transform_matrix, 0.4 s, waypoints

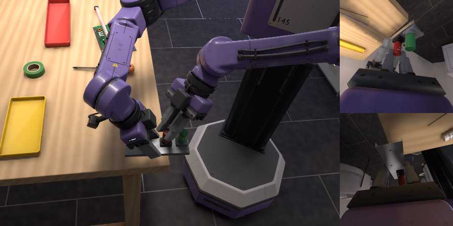R 557 -241 87, -24 41 -88, -87 -50 0, 43. L 536 -217 132, 52 -26 -82, 44 90 -1, 20. Camera 942 -84 711, -61 -20 -77, -41 91 9
right matrix: 0.439 -0.866 -0.238 0.557 -0.764 -0.499 0.408 -0.241 -0.473 0.002 -0.881 0.087; gripper: 0.043
left matrix: -0.734 0.441 0.517 0.536 0.356 0.897 -0.261 -0.217 -0.579 -0.008 -0.815 0.132; gripper: 0.020

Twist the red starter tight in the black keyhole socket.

right matrix: 0.439 -0.867 -0.237 0.557 -0.764 -0.499 0.409 -0.240 -0.473 0.002 -0.881 0.087; gripper: 0.033
left matrix: -0.708 0.500 0.498 0.536 0.404 0.866 -0.295 -0.218 -0.579 -0.008 -0.815 0.129; gripper: 0.017
